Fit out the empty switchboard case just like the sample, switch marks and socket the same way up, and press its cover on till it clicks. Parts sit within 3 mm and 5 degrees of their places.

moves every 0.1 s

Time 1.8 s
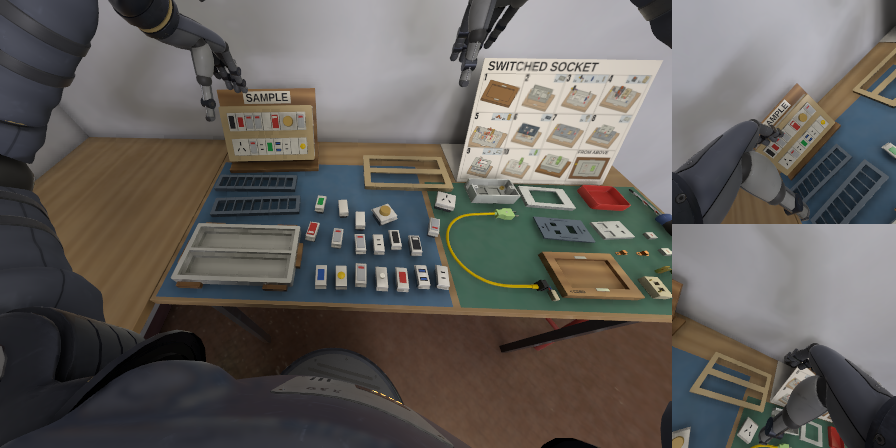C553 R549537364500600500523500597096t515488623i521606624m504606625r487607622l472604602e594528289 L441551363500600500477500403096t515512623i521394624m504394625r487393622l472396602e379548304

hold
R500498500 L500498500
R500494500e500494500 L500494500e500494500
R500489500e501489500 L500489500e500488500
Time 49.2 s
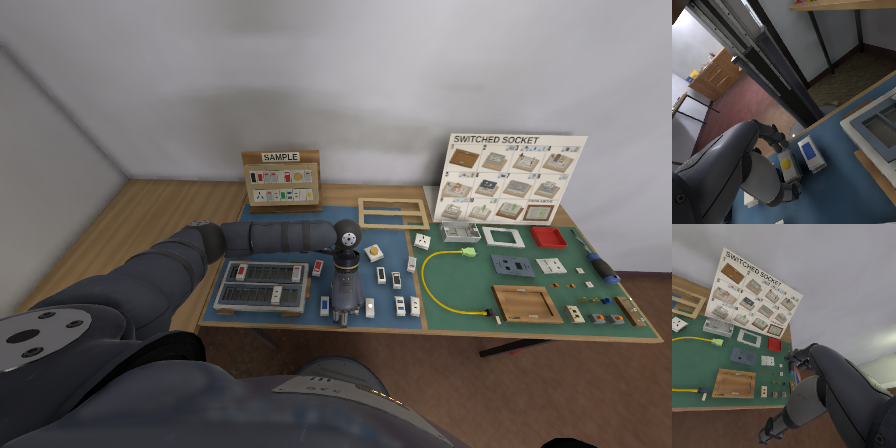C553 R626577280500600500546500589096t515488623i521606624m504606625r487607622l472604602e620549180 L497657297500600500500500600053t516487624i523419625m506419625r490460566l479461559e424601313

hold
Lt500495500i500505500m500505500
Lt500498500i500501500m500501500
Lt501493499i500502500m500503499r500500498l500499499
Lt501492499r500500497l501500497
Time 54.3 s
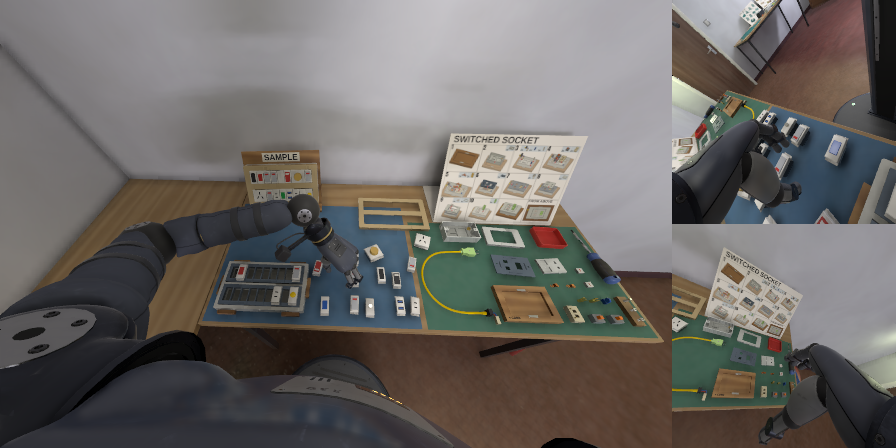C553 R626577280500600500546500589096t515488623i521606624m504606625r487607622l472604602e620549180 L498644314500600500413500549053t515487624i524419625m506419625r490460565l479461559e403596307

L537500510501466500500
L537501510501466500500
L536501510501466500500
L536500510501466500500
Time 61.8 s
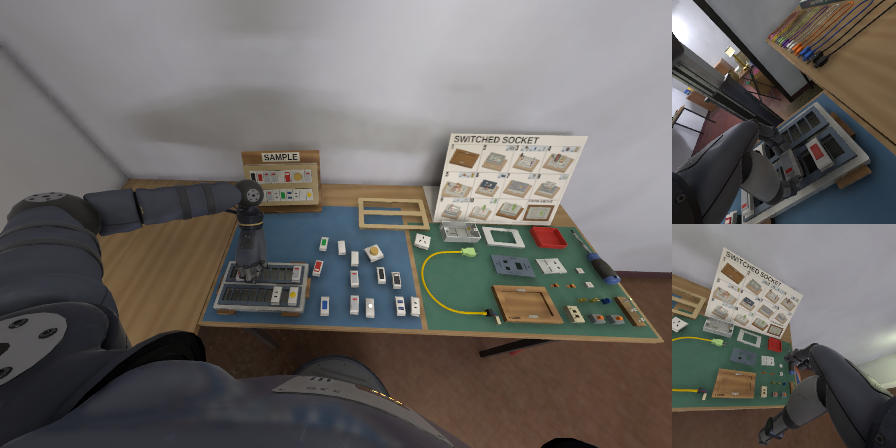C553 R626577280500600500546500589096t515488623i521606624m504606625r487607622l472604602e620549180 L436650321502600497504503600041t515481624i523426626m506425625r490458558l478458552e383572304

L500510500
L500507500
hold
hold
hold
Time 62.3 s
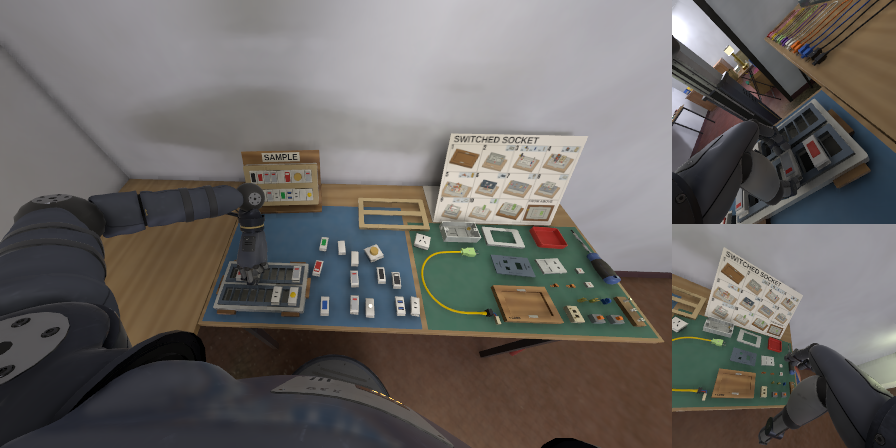C553 R626577280500600500546500589096t515488623i521606624m504606625r487607622l472604602e620549180 L436652321502600497504503600041t515481624i523426626m506425625r490458558l478458552e384574305

L500503500t500496500i500502500m500502500
L500507500t501500500i500501500m500501500
Lt500502500i500498500m500498500
L500499500t500503500i500497500m500497500
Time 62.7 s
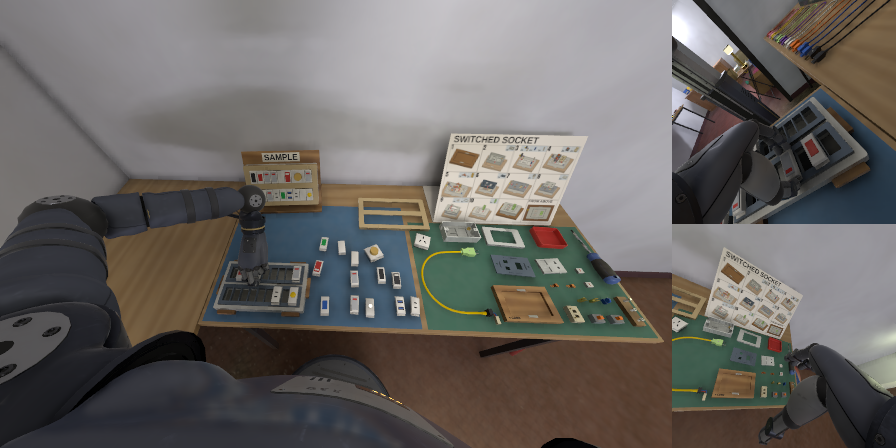C553 R626577280500600500546500589096t515488623i521606624m504606625r487607622l472604602e620549180 L436654321502600497504503600044t515483624i524424626m506424625r490458558l478458552e384574305

L503486499501500500500t500504500i500496500m500496500
L510474497502500500500t500504500i500495500m500496500r500500502l500500502
L531475493502500500500m500497500r500501504l500501504
L552485488e522505519
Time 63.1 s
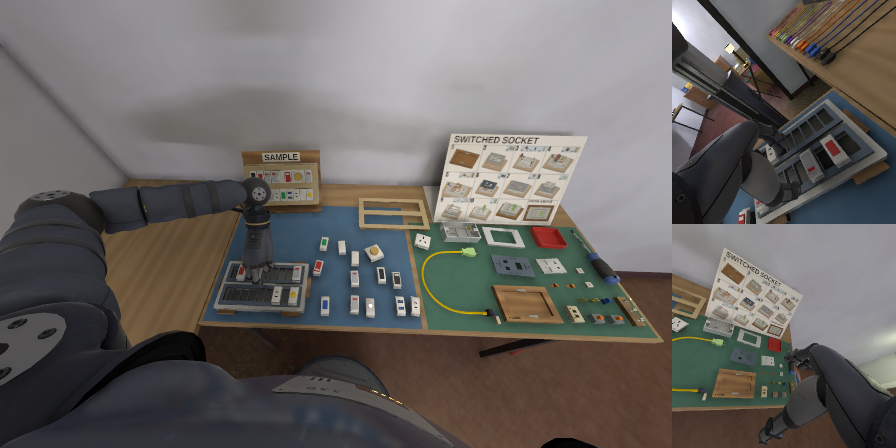C553 R626577280500600500546500589096t515488623i521606624m504606625r487607622l472604602e621549180 L445645320502600500504500600052t515487624i524419626m506420625r490459561l478459555e385573306

L564494486r500500504l501502503e534510526
L566498486l501501503
L565500485500499500500r500500502l501501503
L564500484r500500502l500500502
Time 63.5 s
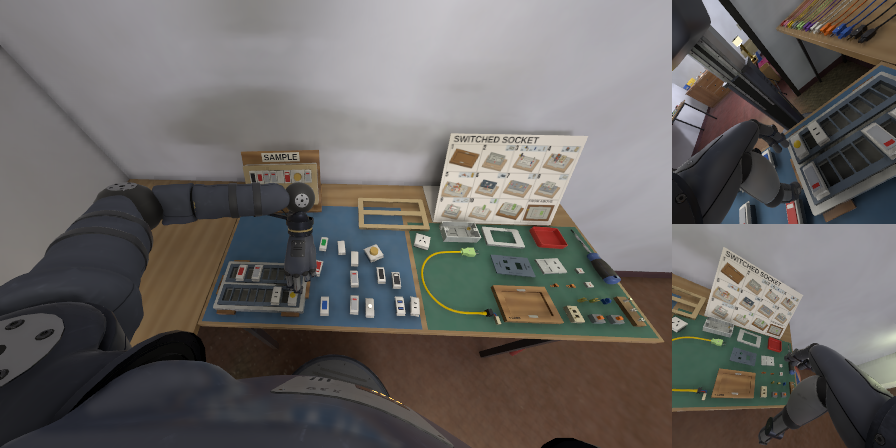C553 R626577280500600500546500589096t515488623i521606624m504606625r487607622l472604602e620549180 L469644314501600500504500600053t515487624i524419626m506420625r490459564l479461558e401578316

L564500484e552513519
L565499485500500500500r500501501e556510517
L565500486r500501501e559509513
L565500485
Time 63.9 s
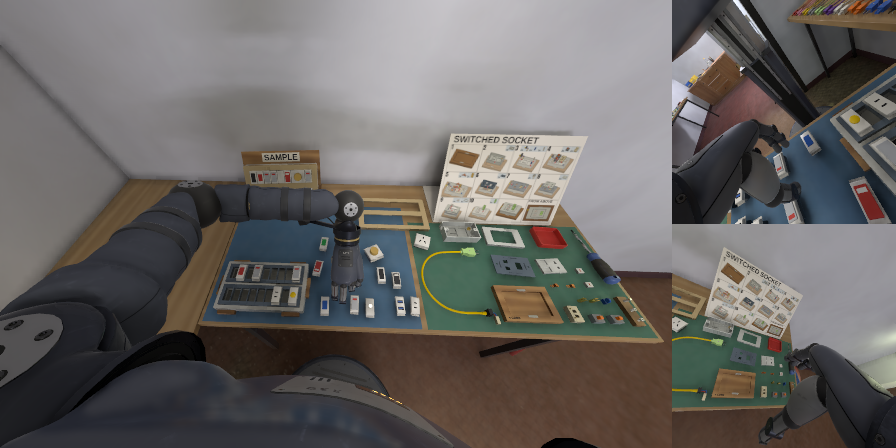C553 R626577280500600500546500589096t515488623i521606624m504606625r487607622l472604602e620549180 L500645306500600500504500600053t515487624i524419626m506420625r490460566l478461559e425583323

L564500485
L563500485500500500500
L562500485e561502495
L559500486
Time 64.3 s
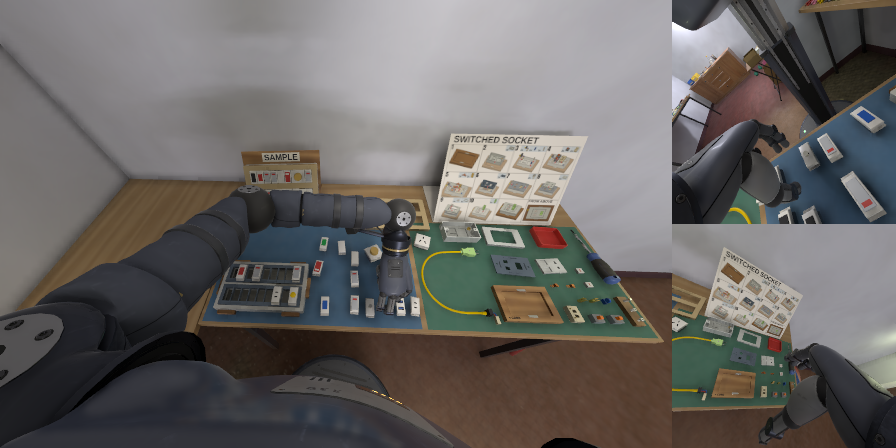C553 R626577280500600500546500589096t515488623i521606624m504606625r487607622l472604602e620549180 L524645301500600499504501600053t515487624i524419626m506420625r490460566l478461559e452586323

L547502489
L532505492
L516504497
hold
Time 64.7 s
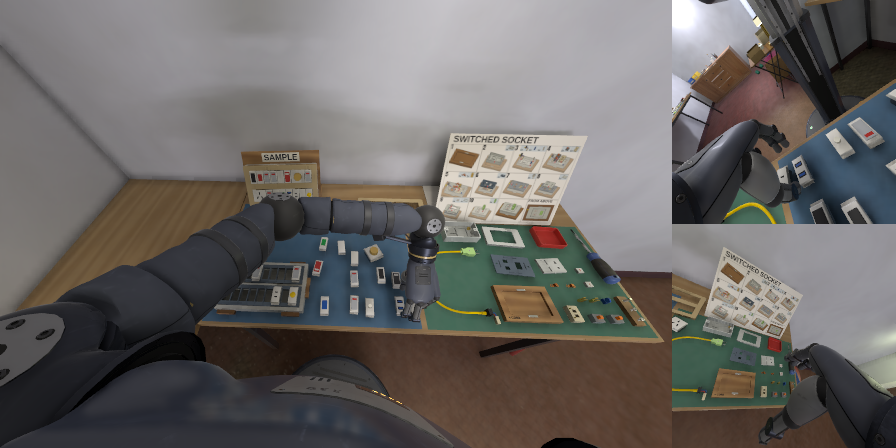C553 R626577280500600500546500589096t515488623i521606624m504606625r487607622l472604602e620549180 L539646297500600499504501600053t515487624i524419626m506420625r490460566l478461559e466587319

hold
L499500500
L500503500
L499514499
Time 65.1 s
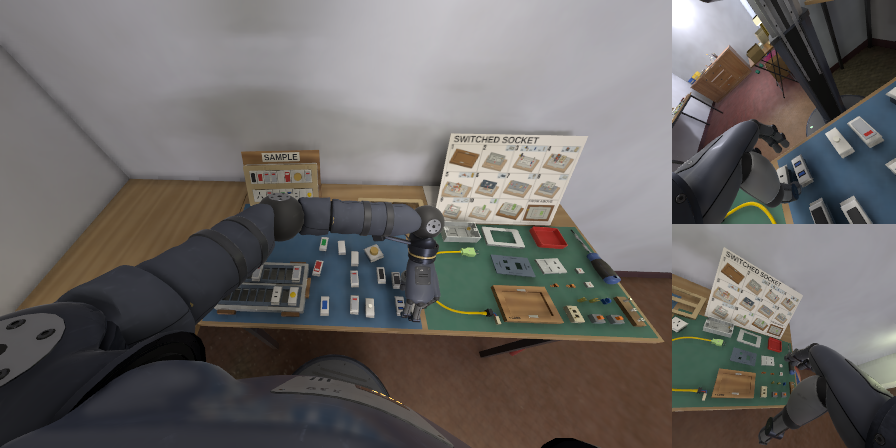C553 R626577280500600500546500589096t515488623i521606624m504606625r487607622l472604602e620549180 L539646297500600500504500600053t515487624i524419626m506420625r490460566l478461559e467587319

L499525499
L499527500501500500500
L500521500
L500512500
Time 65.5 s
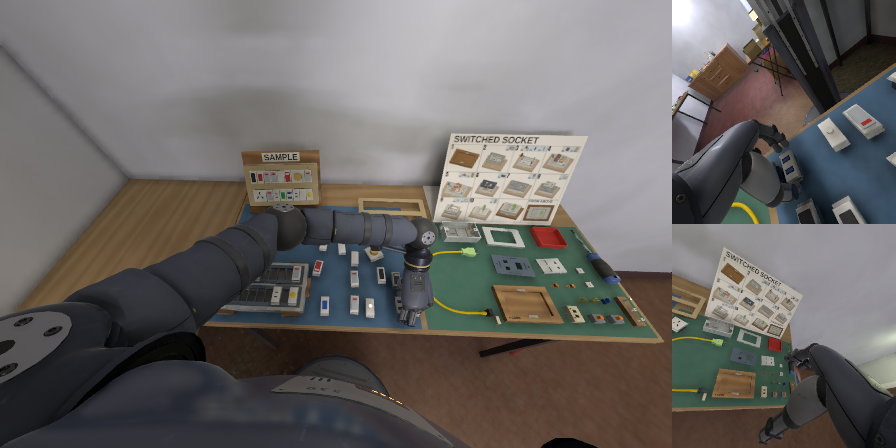C553 R626577280500600500546500589096t515488623i521606624m504606625r487607622l472604602e620549180 L539657297500600500503500600053t515487624i524419626m506420625r490460566l478461559e468592316

hold
hold
hold
Lt500495500i500505500m500505500
hold
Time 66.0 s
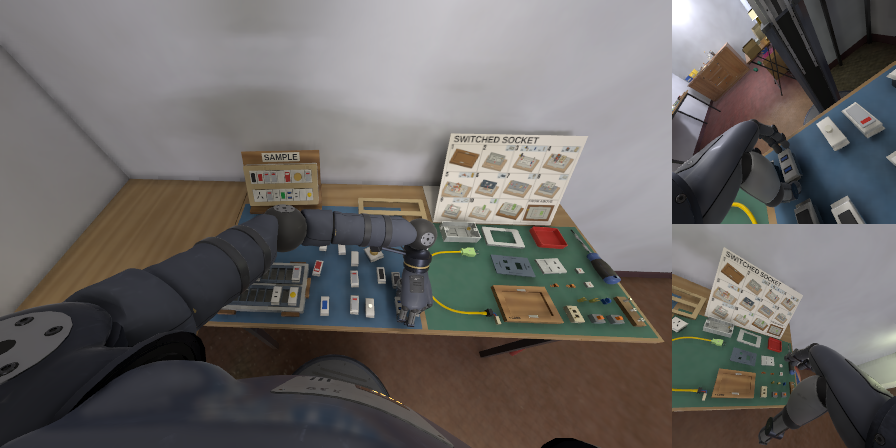C553 R626577280500600500546500589096t515488623i521606624m504606625r487607622l472604602e620549180 L539657297500600500503500600051t515486624i524420626m506421625r490460566l478461559e468592315

Lt500495500i500505500m500505500
Lt500498500i500501500m500501500
Lt500493499i500503499m500502499r500500498l501500499
Lt501492499m500503499r500500497l501500497
Lt501492499i500504499m500504499
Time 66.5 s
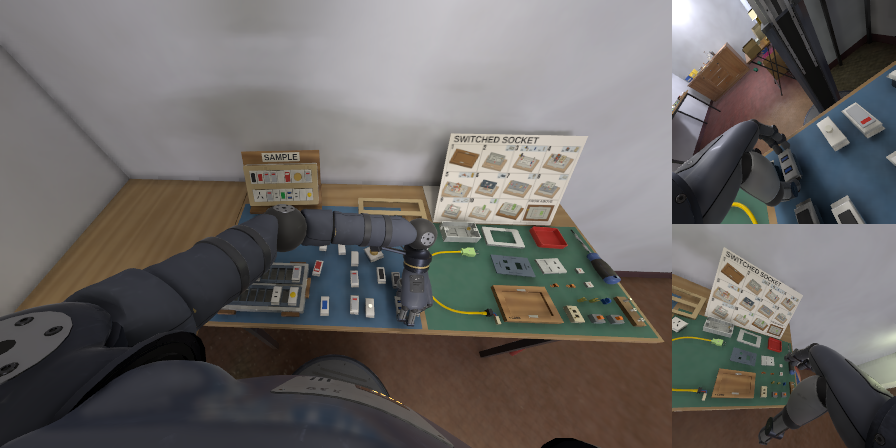C553 R626577280500600500546500589096t515488623i521606624m504606625r487607622l472604602e620549180 L539657297500600500503500600046t515484624i524423625m506423625r490460563l479461557e468592315

Lr500500497l500500497
Lm500504499r500500497
Ll500500498
L499492500r500499497l500499498e499494504
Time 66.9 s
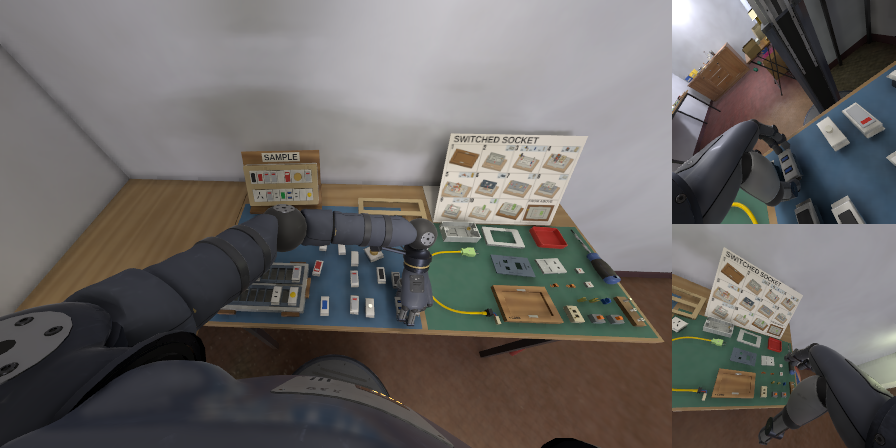C553 R626577280500600500546500589096t515488623i521606624m504606625r487607622l472604602e620549180 L539657297500600500503500600045t515483624i524424625m506424625r490460560l479460555e468592315

L499478500e497488508
L490467501t500494500i499504500m500504500l500499498e486485513
L473461502r499499499e469485518
L456468504e453488518
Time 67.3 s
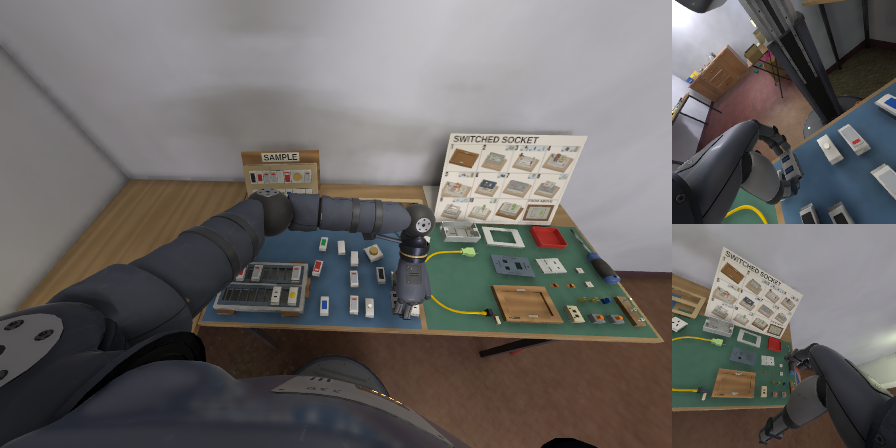C553 R626577280500600500546500589096t515488623i521606624m504606625r487607622l472604602e620549180 L531643298501600501503499600041t515481624i523426625m506425625r490459558l478459552e460586321

L443481504t500493499i500504500m500504499r500499499e444493513
L437492504r500499499e439496507
L436498505e438496502
L437500505e439495498
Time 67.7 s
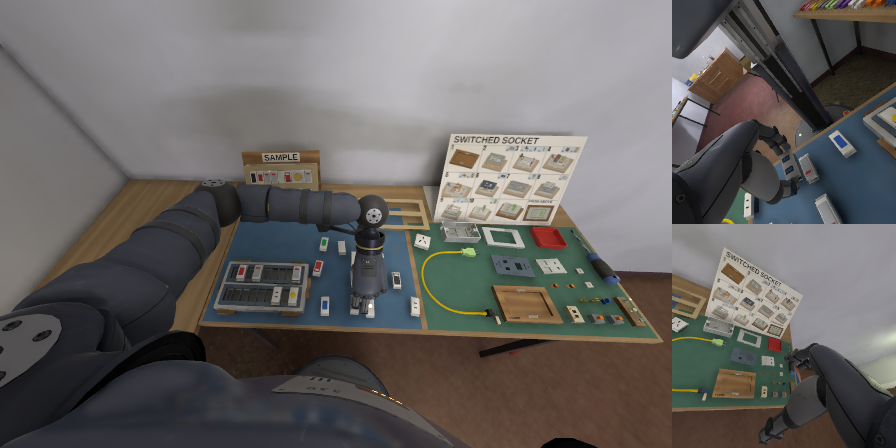C553 R626577280500600500546500589096t515488623i521606624m504606625r487607622l472604602e620549180 L505640300501600501503499600041t515481624i524426626m506426625r490458557l478459552e435584325

L437501504e439493493
L436500504
L436500505
L437501505
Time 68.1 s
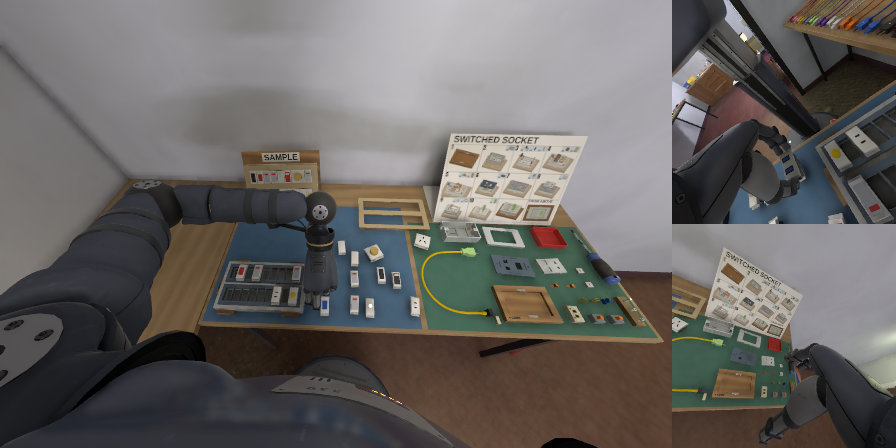C553 R626577280500600500546500589096t515488623i521606624m504606625r487607622l472604602e620549180 L481640302501600501503499600041t515481624i524426626m506426625r490458557l478459552e409580320

L437501504
L439501504e450483473
L442501504e457483472
L453505504e468487476
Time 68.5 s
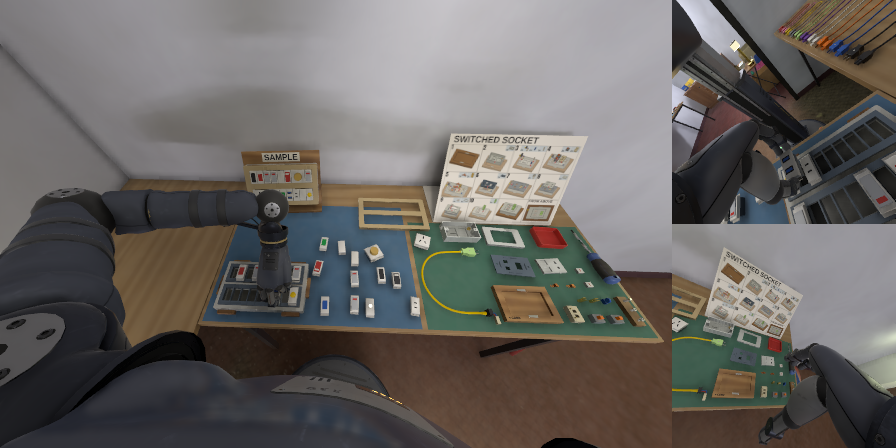C553 R626577280500600500546500589096t515488623i521606624m504606625r487607622l472604602e620549180 L453640304501600501503499600041t515481624i524426626m506426625r490458557l478459552e387573308

L469512502e482495484
L484514501e493499493
L494509501e500501499
L499503501e502501501
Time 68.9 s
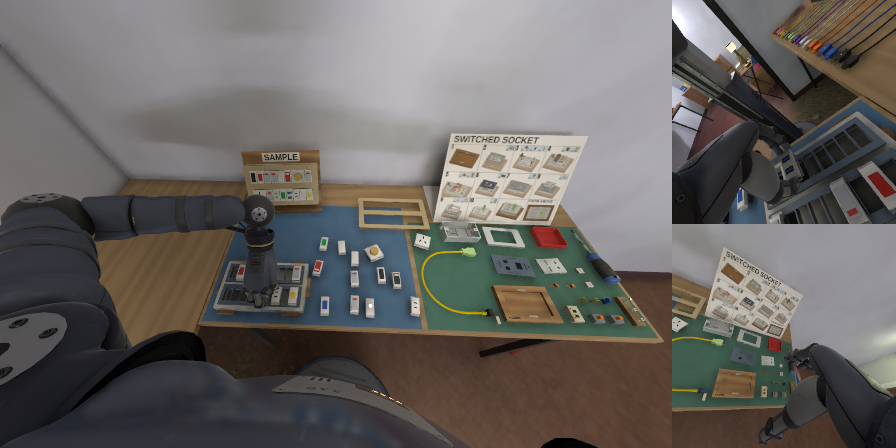C553 R626577280500600500546500589096t515488623i521606624m504606625r487607622l472604602e620549180 L446645304500600500504500600041t515481624i524426626m506426625r490458557l478459552e382572303

L501501500e502502501
hold
hold
hold
L500505501498501499500
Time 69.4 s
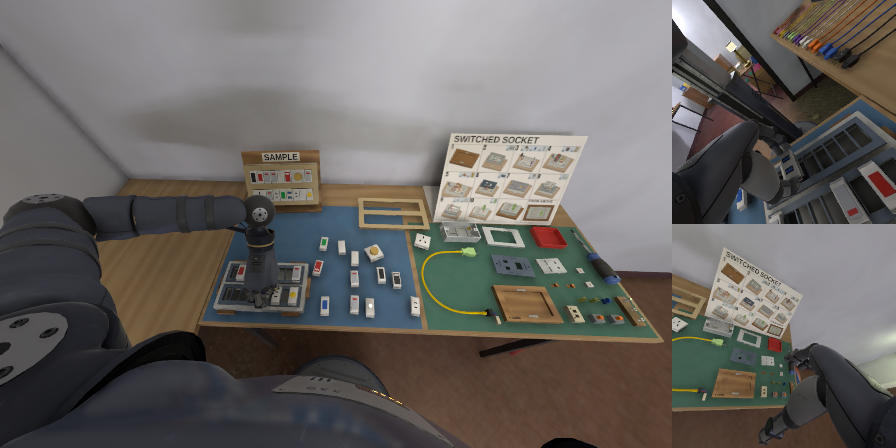C553 R626577280500600500546500589096t515488623i521606624m504606625r487607622l472604602e620549180 L447645304500600500503500600041t515481624i524426626m506426625r490458557l478459552e382572304

L500510501
L500511500498500499500
L500510500
L500511500
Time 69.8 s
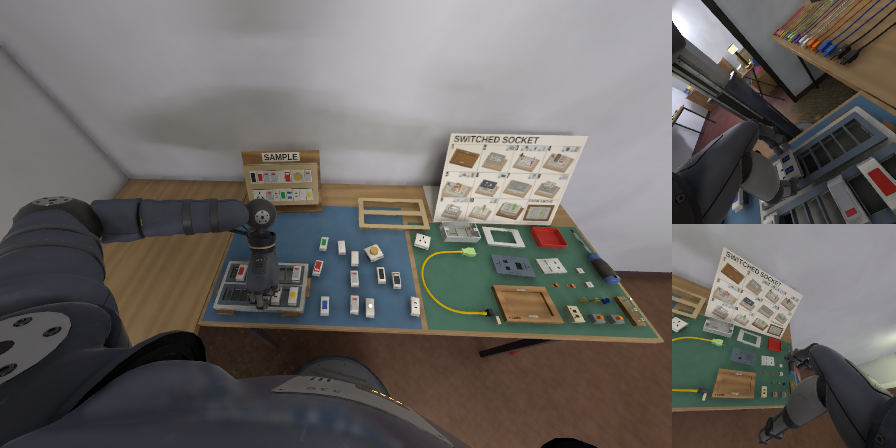C553 R626577280500600500546500589096t515488623i521606624m504606625r487607622l472604602e620549180 L447649304502600497504502600041t515481624i524426626m506426625r490458557l478459552e383574304

L500511500
L500507500
hold
hold
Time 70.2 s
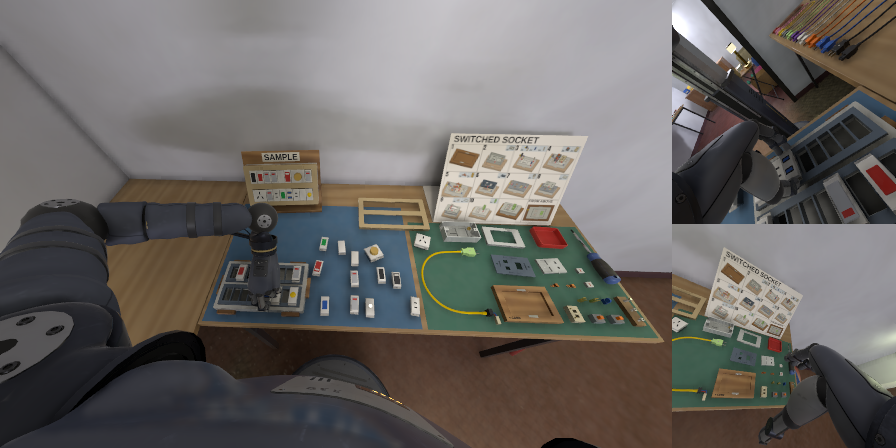C553 R626577280500600500546500589096t515488623i521606624m504606625r487607622l472604602e620549180 L447652305502600498504502600041t515481624i524426626m506426625r490458557l478459552e384576304

hold
L500503500t500496500i500502500m500502500
L500506500t500499500i500501500m500501500
L500505500t500502500i500498500m500498500
L500499500t500503500i500497500m500497500
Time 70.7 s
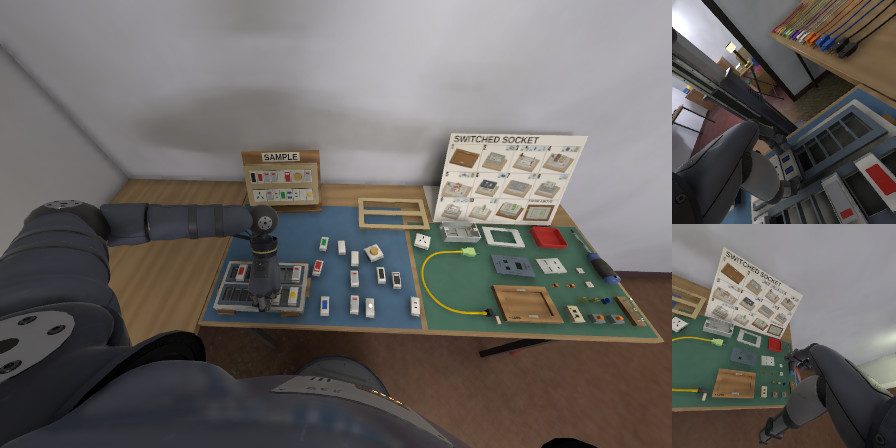C553 R626577280500600500546500589096t515488623i521606624m504606625r487607622l472604602e620549180 L447654305501600498504502600042t515482625i524425626m506425626r490458557l478459552e384576304

L501485500501498500500t500504500i500496500m500496500
L502473501502494500500t500505500i500495500m500495500r500500502l500500502
L506476504502483500500t500503500
L511486507501472500500r500503504l501503503
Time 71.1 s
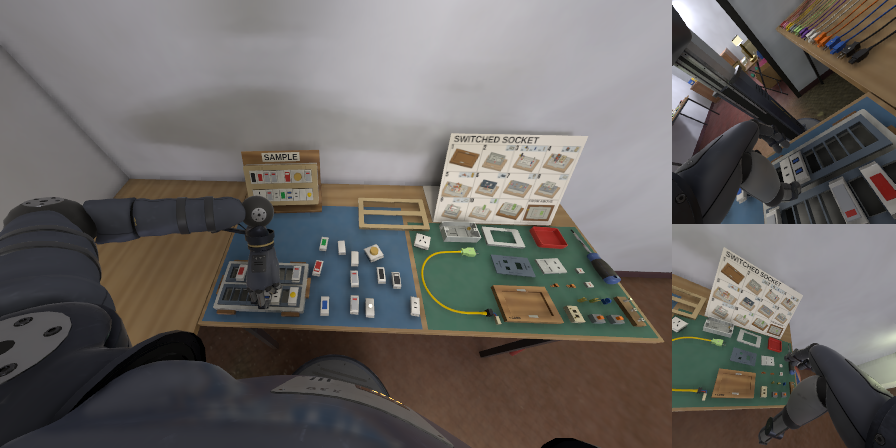C553 R626577280500600500546500589096t515488623i521606624m504606625r487607622l472604602e620549180 L448646305502600500492500600053t515487625i524420626m506419626r490458559l478459554e381573302

L513494509500466500500r500503504l501502503
L514498510500465500500r500502504l501501503e490494490
L514500509500465500500e490494490
L513500508500465500500r500500502l500500502e491496489
